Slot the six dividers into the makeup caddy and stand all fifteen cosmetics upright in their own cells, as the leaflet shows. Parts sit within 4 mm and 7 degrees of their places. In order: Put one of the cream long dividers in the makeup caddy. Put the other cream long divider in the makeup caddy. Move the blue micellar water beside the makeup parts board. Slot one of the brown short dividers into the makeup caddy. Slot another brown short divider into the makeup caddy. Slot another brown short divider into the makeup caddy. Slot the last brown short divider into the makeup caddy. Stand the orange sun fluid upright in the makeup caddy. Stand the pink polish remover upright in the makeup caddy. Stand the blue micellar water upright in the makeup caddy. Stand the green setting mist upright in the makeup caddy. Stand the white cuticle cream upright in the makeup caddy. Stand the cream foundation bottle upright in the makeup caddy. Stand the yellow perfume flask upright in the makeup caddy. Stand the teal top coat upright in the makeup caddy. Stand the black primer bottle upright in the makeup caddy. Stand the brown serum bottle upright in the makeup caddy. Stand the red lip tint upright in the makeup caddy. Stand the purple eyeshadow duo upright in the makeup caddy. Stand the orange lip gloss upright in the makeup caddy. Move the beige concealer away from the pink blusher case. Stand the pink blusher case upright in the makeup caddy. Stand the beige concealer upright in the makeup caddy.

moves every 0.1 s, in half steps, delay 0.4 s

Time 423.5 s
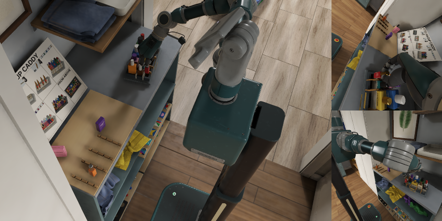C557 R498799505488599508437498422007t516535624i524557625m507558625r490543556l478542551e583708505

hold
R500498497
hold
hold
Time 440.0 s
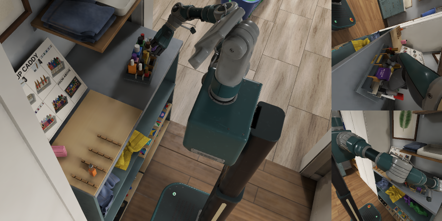C557 R506813538447584511478499402041t515517625i524573625m506573625r490543556l478542551e575727504

R488434419499486496500i500501500m500501500
R485450405498484494500i500501500r500500504l500500503
R482466397498482494500t501501500r500500502l500500502
R481480392498480494500r500500502l500500502
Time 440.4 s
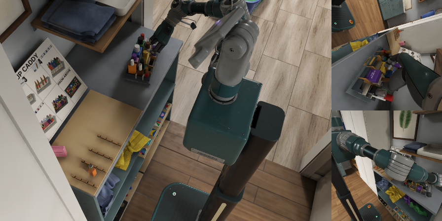C557 R506803535447584511480500402047t514515625i524577625m506577625r490542558l478540553e581718504

R481488392498480494500
R481494392500482493500r500500502
R479496392500482493500
R476498392500482493500
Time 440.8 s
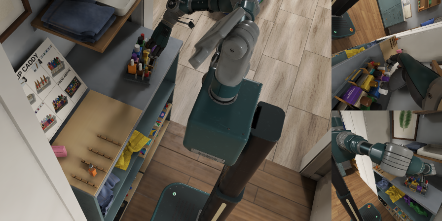C557 R503792516450586505491500400049t515515625i524578625m506578625r490541564l478540558e587709504

R473498391500480493500
R473498391500480493500
R470498394500480493500
R468498395501482494500
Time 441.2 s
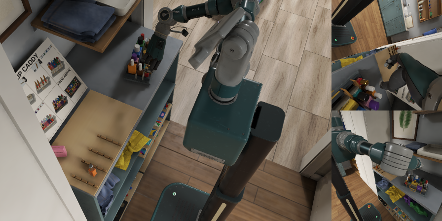C557 R498791494454589498504500400048t515515625i524578625m507578625r490541566l479540559e586709504

R465500394503482493500
R462498394503480493500e427546498
R459498396503480493500
R456498398503482493500
